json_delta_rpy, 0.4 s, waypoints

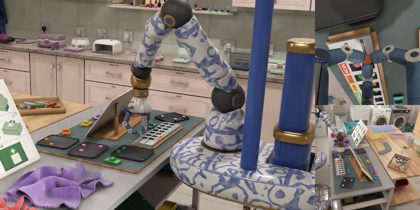R 391 -14 50, -1 2 -100, 73 -68 -2, 9, tips 0 -13 131, 11 7 131, -10 6 131. Base. Camera -312 1440 608, 39 -88 -26, -91 -41 4

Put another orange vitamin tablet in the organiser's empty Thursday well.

{"arm": {"position": {"x": -23.9, "y": -96.9, "z": -6.2}, "rotation": {"roll": -0.2, "pitch": -0.7, "yaw": 9.3}, "grip": 0.00, "thumb": {"thumb_x": 0.0, "thumb_y": 5.7, "thumb_z": -3.6}, "index": {"index_x": -9.3, "index_y": -5.4, "index_z": -6.6}, "middle": {"middle_x": 9.1, "middle_y": -5.1, "middle_z": -6.5}}, "base": {"forward": -0.1, "left": 0.0, "turn_left": 0.0}}
